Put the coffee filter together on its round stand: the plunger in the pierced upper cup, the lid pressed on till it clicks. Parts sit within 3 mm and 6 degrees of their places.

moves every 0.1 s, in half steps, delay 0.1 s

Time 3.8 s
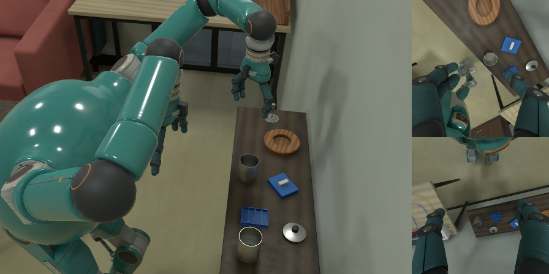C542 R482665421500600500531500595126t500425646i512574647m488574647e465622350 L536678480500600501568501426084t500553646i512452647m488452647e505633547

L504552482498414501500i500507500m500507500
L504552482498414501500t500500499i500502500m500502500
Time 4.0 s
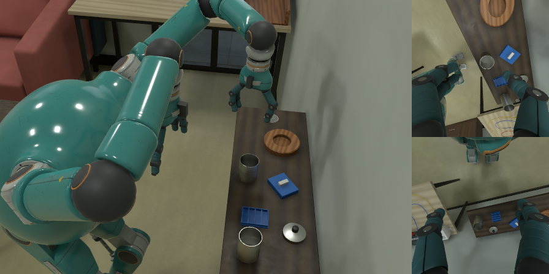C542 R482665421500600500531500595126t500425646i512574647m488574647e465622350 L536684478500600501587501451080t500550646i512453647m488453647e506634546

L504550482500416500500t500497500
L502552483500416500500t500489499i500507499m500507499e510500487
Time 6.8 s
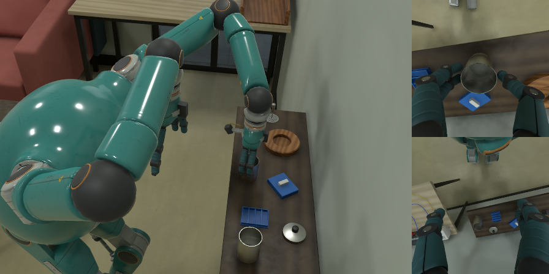C542 R482665421500600500531500595126t500425646i512574647m488574647e465622350 L538724469500600500531500595062t500540646i512461647m488461647e516638534

Lt500495500i500505500m500505500
Lt500495500i500505500m500505500
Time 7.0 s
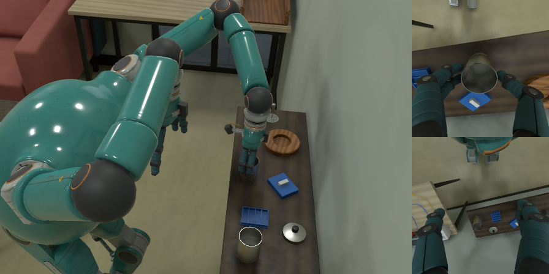C542 R482665421500600500531500595126t500425646i512574647m488574647e465622350 L538724469500600500531500595057t500537646i512463647m488463647e516638534

Li500503499m500503499
Lt500489498i500508499m500508499
Lt500481495i500513497m500513497
Lt500480494i500515497m500515497
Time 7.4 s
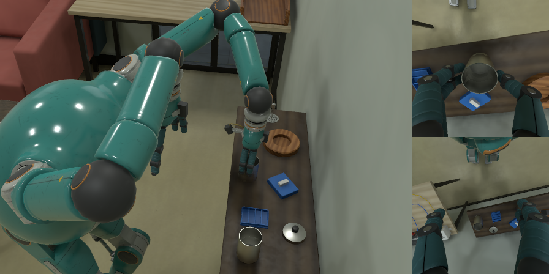C542 R482665421500600500531500595126t500425646i512574647m488574647e465622350 L538724469500600500531500595053t500535646i512465647m488465647e516638534

L500496500t500479495i500517497m500517497
L502482503t500480495
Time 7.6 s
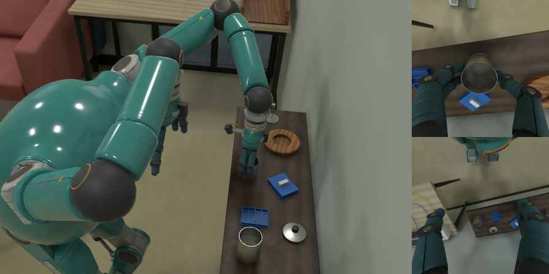C542 R482665421500600500531500595126t500425646i512574647m488574647e465622350 L538724469500600500531500595051t500534645i512465646m488465646e516638534

L507464509
L524454527
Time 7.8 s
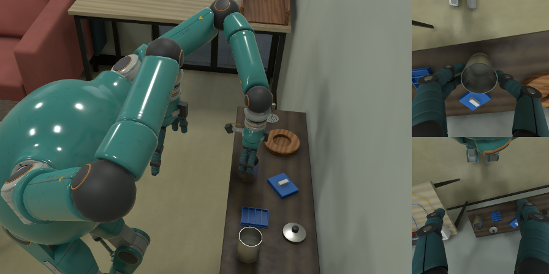C542 R482665421500600500531500595126t500425646i512574647m488574647e465622350 L539723469500600500531500595051t500534645i512466647m488466647e516638535

L542454546
L555466563499496498500
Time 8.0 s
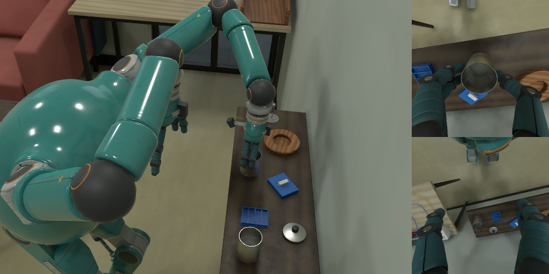C542 R482665421500600500531500595126t500425646i512574647m488574647e465622350 L541718471500600500531500595051t500534645i512466647m488466647e514637537

L563482573500492500500
L563496577500490500500e485512530
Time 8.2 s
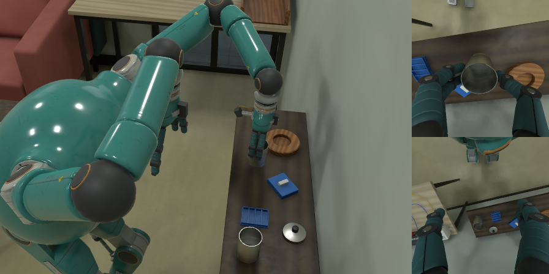C542 R482665421500600500531500595126t500425646i512574647m488574647e464622350 L546714478500600499530500596051t500534645i512466647m488466647e512638542

L564500574500490500500
L563502573502492499500
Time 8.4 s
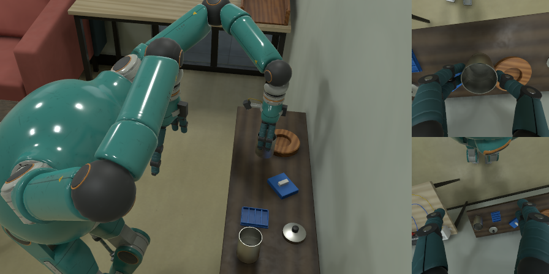C542 R482665421500600500531500595126t500425646i512574647m488574647e464622350 L553713486499600499526501597051t500534645i512466647m488466647e510640546

L559504568502494499500
L550506557502496499500
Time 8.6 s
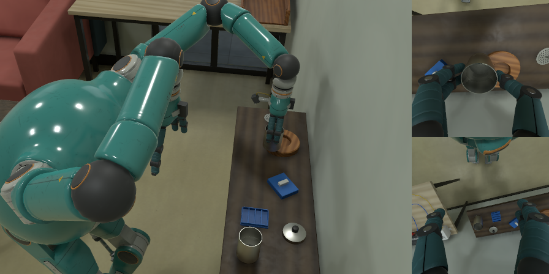C542 R482665421500600500531500595126t500425646i512574647m488574647e464622350 L560713494499600499523501597051t500534645i512466647m488466647e509641548

L539508546
L525512531
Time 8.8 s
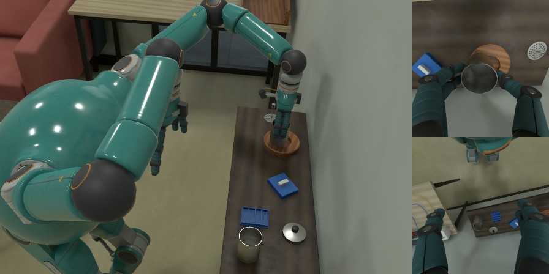C542 R482665421500600500531500595126t500425646i512574647m488574647e465622350 L565714501500600499521501598051t500534645i512466647m488466647e509643548

L514512517
L506510508
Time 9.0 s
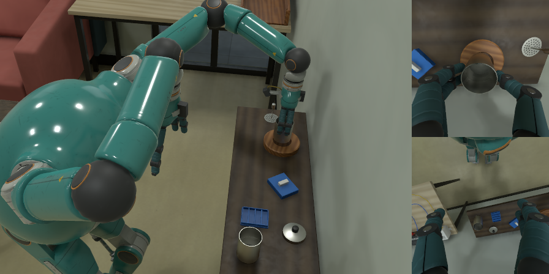C542 R482665421500600500531500595126t500425646i512574647m488574647e465622350 L568715505500600500521500598051t500534645i512466647m488466647e509644549

hold
hold
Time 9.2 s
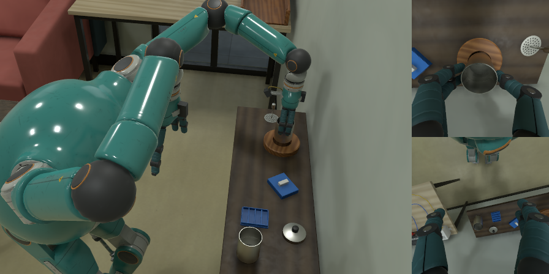C542 R482665421500600500531500595126t500425646i512574647m488574647e465622350 L569716506500600500521500598051t500534645i512466647m488466647e510644549

hold
L500500497
L499504496
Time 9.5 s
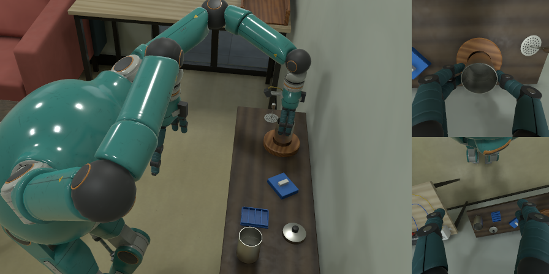C542 R482665421500600500531500595126t500425646i512574647m488574647e465622350 L569716506500600500521500598051t500534645i512466647m488466647e510644549

L499508496
L499510498
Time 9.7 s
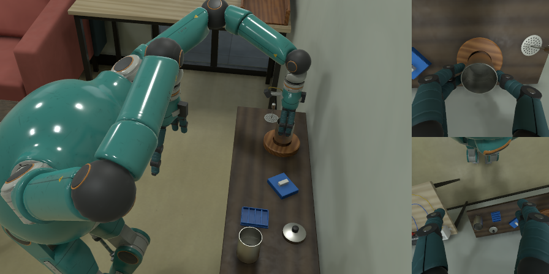C542 R482665421500600500531500595126t500425646i512574647m488574647e465622350 L569717505500600500521500598051t500534645i512466647m488466647e510644549

L500512500
L498512501
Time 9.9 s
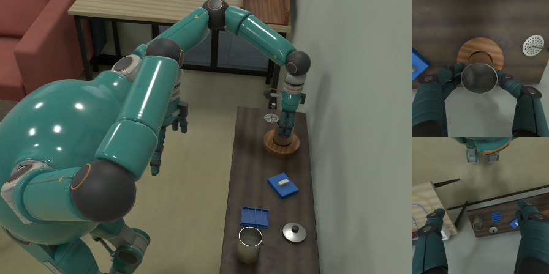C542 R482665421500600500531500595126t500425646i512574647m488574647e465622350 L569718505500600500521500598051t500534645i512466647m488466647e510644548

L498512501
L500512500
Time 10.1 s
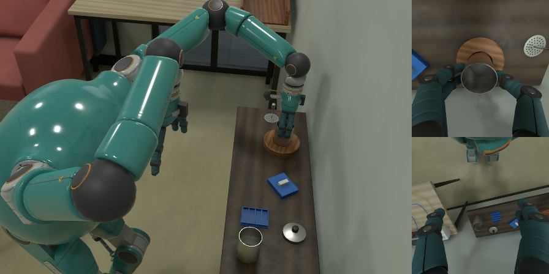C542 R482665421500600500531500595126t500425646i512574647m488574647e465622350 L569719505500600500521500598051t500534645i512466647m488466647e510645548

L500512500
L500508500
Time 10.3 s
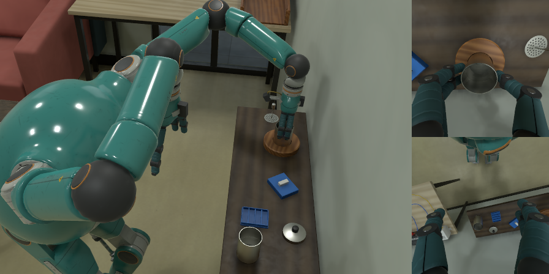C542 R482665421500600500531500595126t500425646i512574647m488574647e465622350 L569721505500600500521500598051t500534645i512466647m488466647e511645548

L500504500
hold
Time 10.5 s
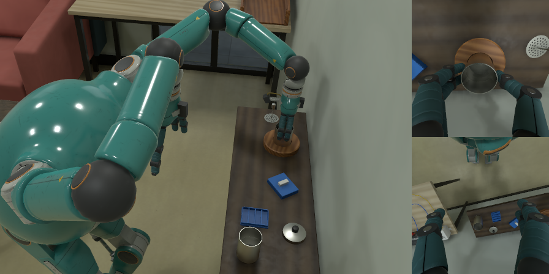C542 R482665421500600500531500595126t500425646i512574647m488574647e465622350 L569722505500600500521500598051t500534645i512466647m488466647e511645548

hold
Lt500488497i500510498m500510498
Lt500498500i500502500m500502500
Lt500501500i500499500m500499500
Lt500502500i500497500m500497500
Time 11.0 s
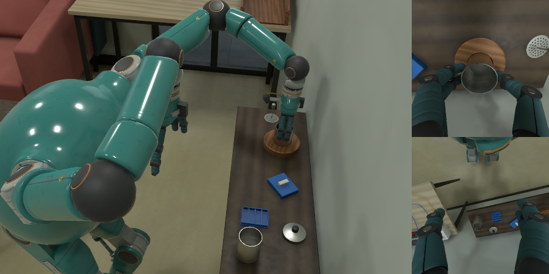C542 R482665421500600500531500595126t500425646i512574647m488574647e465622350 L569722505500600500521500598053t500535645i512465647m488465647e511645548

Lt500503500i500496500m500496500
hold
Lt500502500m500499500
hold
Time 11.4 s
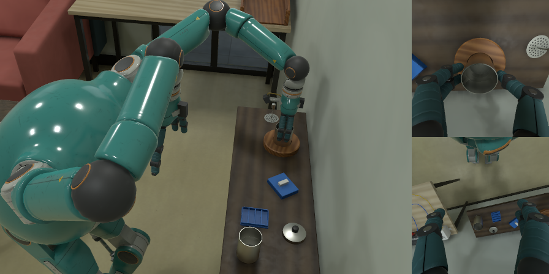C542 R482665421500600500531500595126t500425646i512574647m488574647e465622350 L569722505500600500521500598060t500538645i512462647m488462647e511645548

L499492498t500504500i500497500m500497500
L499472496e494488499
L495452484t500506500i500494500m500494500e495480494
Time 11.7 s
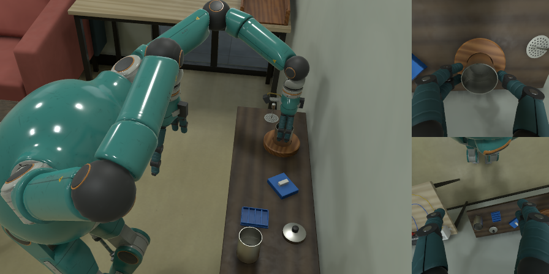C542 R482665421500600500531500595126t500425646i512574647m488574647e465622350 L569721505500600500521500598061t500540645i512461647m488461647e511645548

L488442459t500505500e499476486
L478446433e507474474
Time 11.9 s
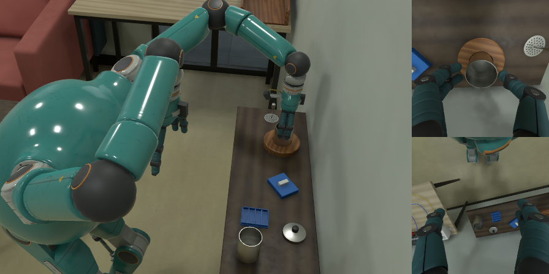C542 R482665421500600500531500595126t500425646i512574647m488574647e465622350 L568716504500600500521500598067t500543645i512458647m488459647e510643548

L471464411500502500500e516476462
L466480399498504501500e522476450
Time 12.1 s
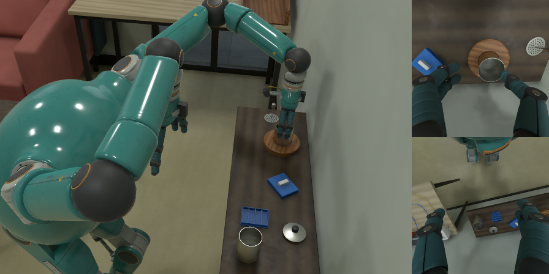C542 R482665421500600500531500595126t500425646i512574647m488574647e464622350 L566710497500600500521500598073t500545645i512456647m488456647e511641545

L465494398498506501500
L465496395500506500500
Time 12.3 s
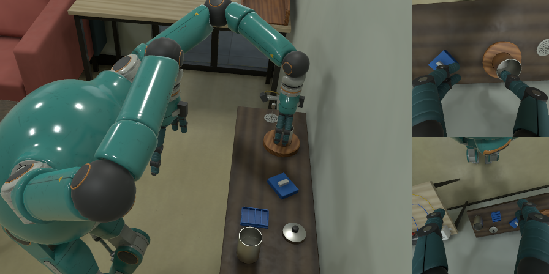C542 R482665421500600500531500595126t500425646i512574647m488574647e465622350 L563708486500600500523500597073t500546645i512455647m488456647e513638540

L465500395500508500500
L464500396500508500500
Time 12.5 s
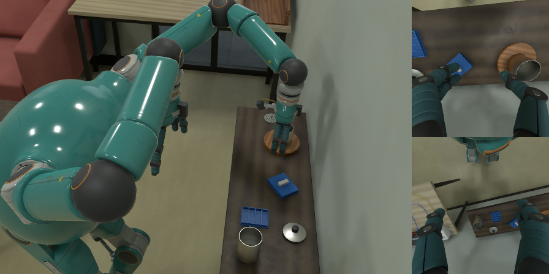C542 R482665421500600500531500595126t500425646i512574647m488574647e465622350 L559708475500600500525500597073t500546645i512455647m488456647e515636534

L465500398498508501500
L467498396498508501500e516486421
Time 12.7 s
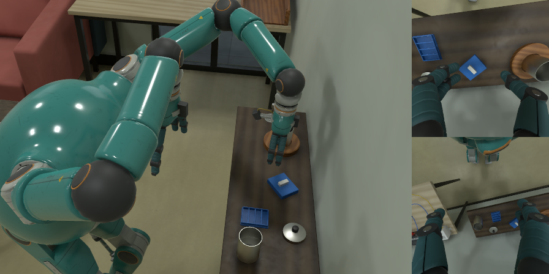C542 R482665421500600500531500595126t500425646i512574647m488574647e465622350 L555708464500600500528500596073t500546645i512455647m488456647e518635526

L467498396500506500500e511486417
L465498395500506500500e509490414
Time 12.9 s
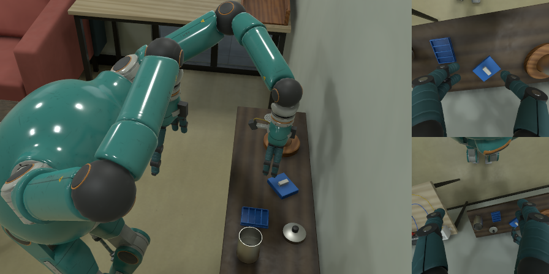C542 R482665421500600500531500595126t500425646i512574647m488574647e465622350 L552707452500600500531500595073t500546645i512455647m488456647e520633518

L464500396498508501500e507496415
L465500398497508500500
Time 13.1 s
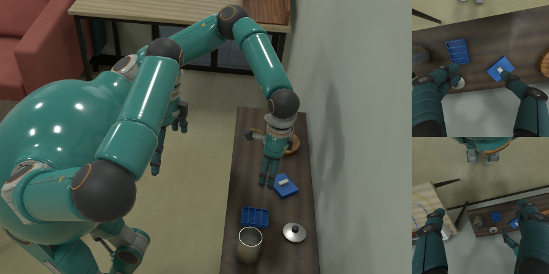C542 R482665421500600500531500595126t500425646i512574647m488574647e465622350 L548707441500600501533499594073t500546645i512455647m488456647e521632508

L467500396499508498500
L468500398500506500500
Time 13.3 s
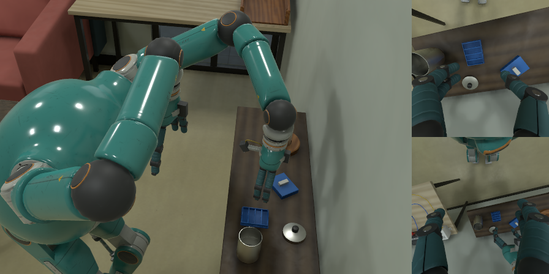C542 R482665421500600500531500595126t500425646i512574647m488574647e464621350 L544707430500600500536500593073t500546645i512455647m488456647e522632499

L468500401500506500500
L468502408
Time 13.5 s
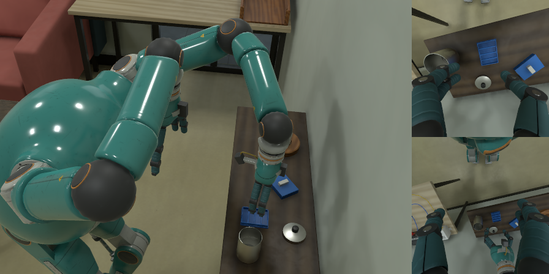C542 R482665421500600500531500595126t500425646i512574647m488574647e465621350 L541707419500600500538500592073t500546645i512455647m488456647e521633489

L472506420498502501500
L481510441
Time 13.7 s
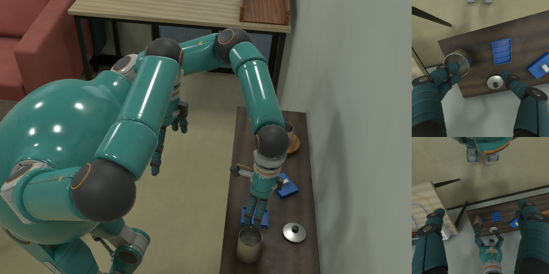C542 R482665421500600500531500595126t500425646i512574647m488574647e465621350 L537707408500600500540500592073t500546645i512455647m488456647e520634479

L489512463
L494512479
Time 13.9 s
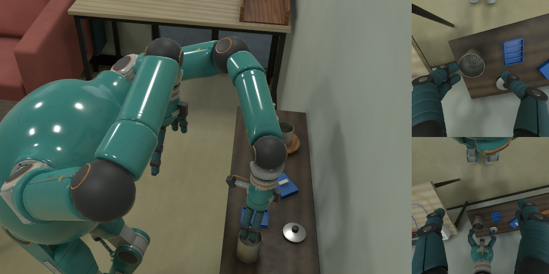C542 R482665421500600500531500595126t500425646i512574647m488574647e464621350 L535708401499600500540500592073t500546645i512455647m488456647e518637473

hold
L499502498
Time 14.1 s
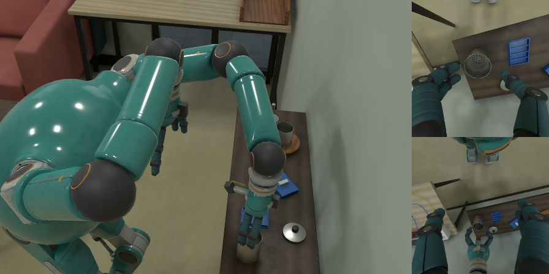C542 R482665421500600500531500595126t500425646i512574647m488574647e465621350 L534710399499600500540500592073t500546645i512455647m488456647e518638470

hold
hold
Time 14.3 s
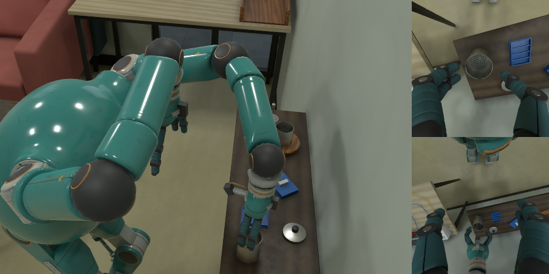C542 R482665421500600500531500595126t500425646i512574647m488574647e464621350 L534710399499600500540500592073t500546645i512455647m488456647e518638470

L497514500
L494530499
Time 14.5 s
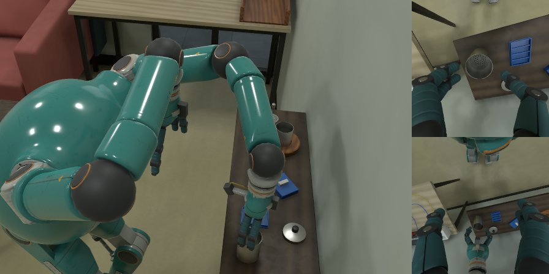C542 R482665421500600500531500595126t500425646i512574647m488574647e464621350 L534710399500600500540500592073t500546645i512455647m488456647e518638470

L496540501
L498538501t500495500i500504500m500504500
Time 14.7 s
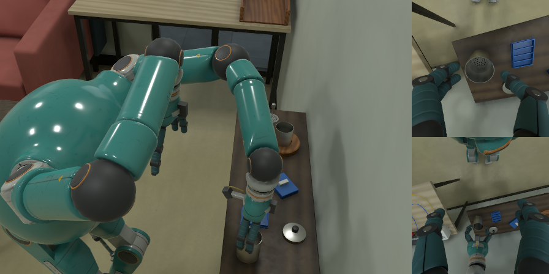C542 R482665421500600500531500595126t500425646i512574647m488574647e464621350 L534714399500600500540500592073t500546645i512455647m488456647e518639470

L498530501i500505500m500505500
L500520500i500505500
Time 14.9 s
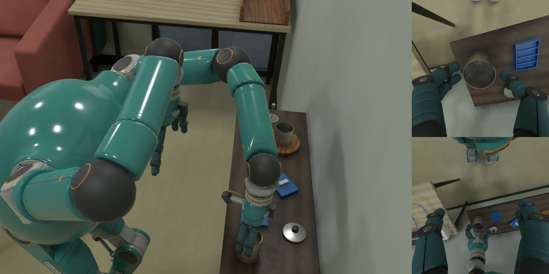C542 R482665421500600500531500595126t500425646i512574647m488574647e464621350 L534718399500600500540500592070t500544645i512457647m488457647e519641470

L500510500t500495500i500504500m500504500
Lt500499500i500501500m500501500
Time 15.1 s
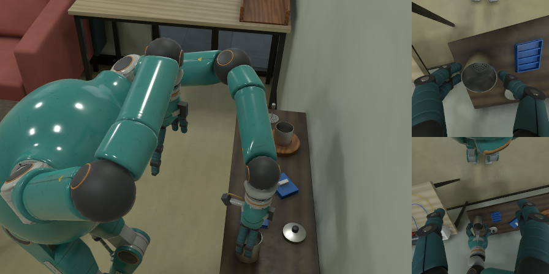C542 R482665421500600500531500595126t500425646i512574647m488574647e464621350 L534720399500600500540500592064t500541645i512460647m488460647e519642470

hold
L500500500t500496500i500504500m500504500
Lt500495500i500505500m500505500
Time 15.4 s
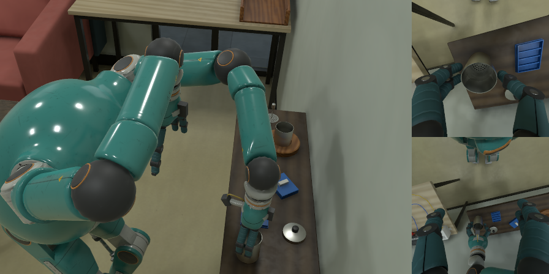C542 R482665421500600500531500595126t500425646i512574647m488574647e464621350 L534720399500600500540500592062t500540645i512461647m488461647e520642470

Lt500495500i500505500m500505500
Lt500495500i500505500m500505500
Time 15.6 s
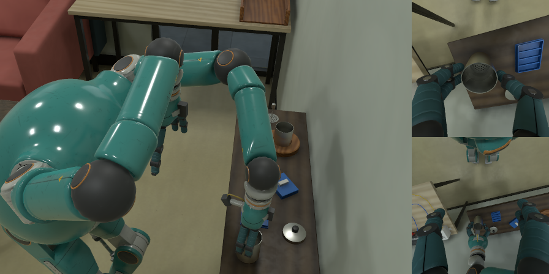C542 R482665421500600500531500595126t500425646i512574647m488574647e464621350 L534720399500600500540500592055t500536646i512464647m488464647e520642470

Lt500497500i500502500m500502500
Lt500489498i500508499m500508499
Lt500482495i500513497m500514497
Lt500480495i500516497m500516497
L500496500t500479494i500517496m500517496
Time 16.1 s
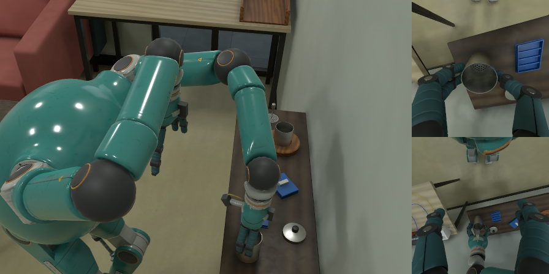C542 R482665421500600500531500595126t500425646i512574647m488574647e464621350 L534720399500600500540500592051t500534645i512466647m488465647e520642470

L503480508t500480495
L508462519
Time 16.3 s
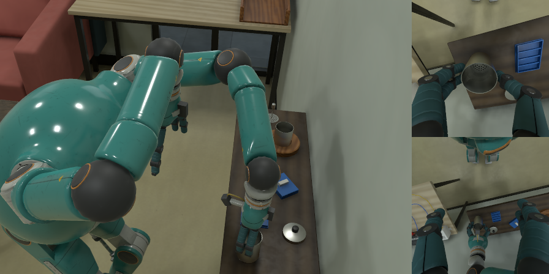C542 R482665421500600500531500595126t500425646i512574647m488574647e464621350 L534719399500600500540500592051t500534645i512466646m488466647e520642470

L516456549i500516497
L525458577
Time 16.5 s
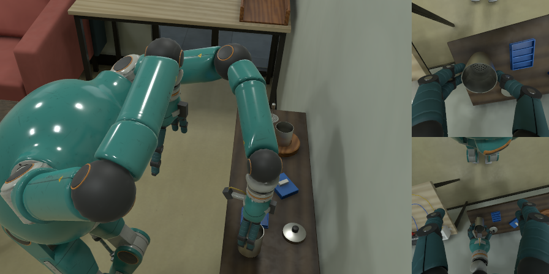C542 R482665421500600500531500595126t500425646i512574647m488574647e464621350 L534715402500600500540500592051t500534645i512466646m488466646e520640472

L533464594500498500500e507466586
L535472600500494500500
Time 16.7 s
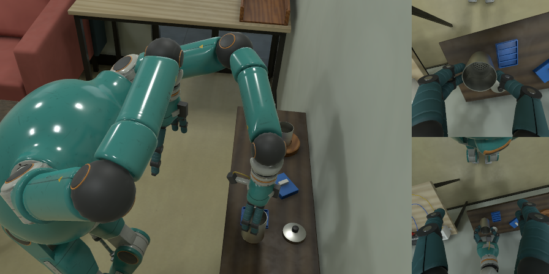C542 R482665421500600500531500595126t500425646i512574647m488574647e464621350 L538710411500600499540501592051t500534645i512466646m488466646e521636480

L534476601502494499500
L535478602502494499500
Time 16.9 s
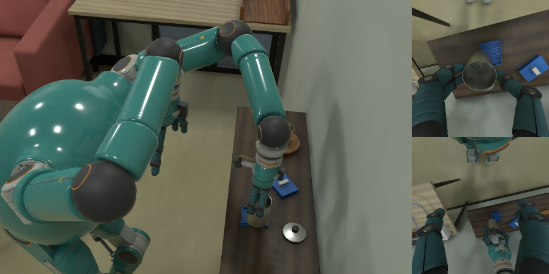C542 R482665421500600500531500595126t500425646i512574647m488574647e465622350 L541708422500600499537501593051t500534645i512466646m488466646e521633490

L535480602500492500500
L535480602501492502500
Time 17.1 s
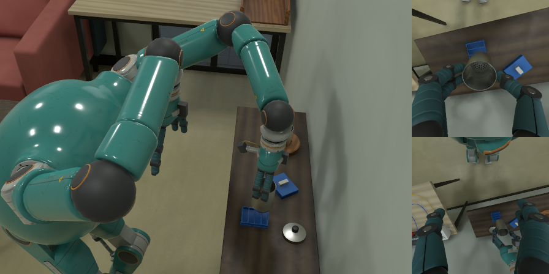C542 R482665421500600500531500595126t500425646i512574647m488574647e464622350 L545706433500600499535500593051t500534645i512466646m488466646e521631500

L534480601501492502500
L535480600502492499500
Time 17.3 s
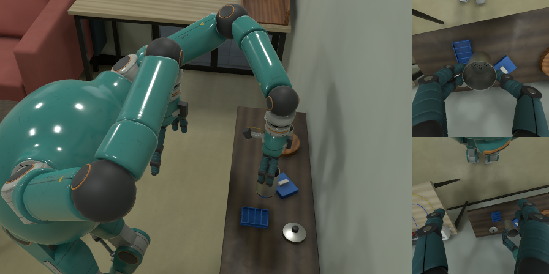C542 R482665421500600500531500595126t500425646i512574647m488574647e465622350 L548703444500600499533501595051t500534645i512466646m488466646e520631510

L536478601502494499500e479500577
L535478602500494500500e477502571
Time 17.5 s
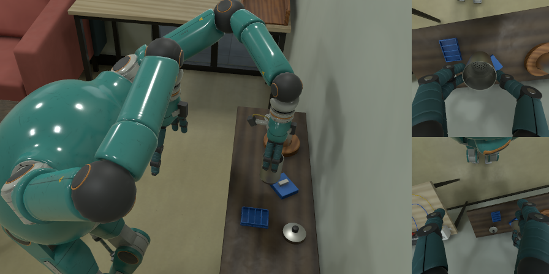C542 R482665421500600500531500595126t500425646i512574647m488574647e465622350 L552701455500600500530500595051t500534645i512466646m488466646e519632519

L535480600500492500500e476506567
L534480601503492500500
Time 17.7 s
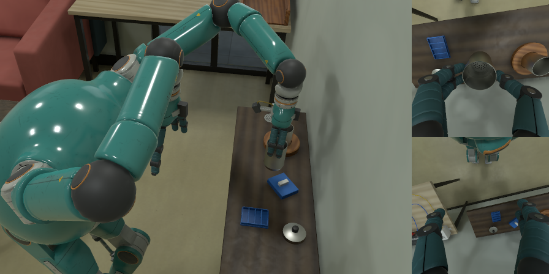C542 R482665421500600500531500595126t500425646i512574647m488574647e464622350 L556699466500600499528501596051t500534645i512466646m488466646e516632527

L535478600502492499500
L535480600500494500500
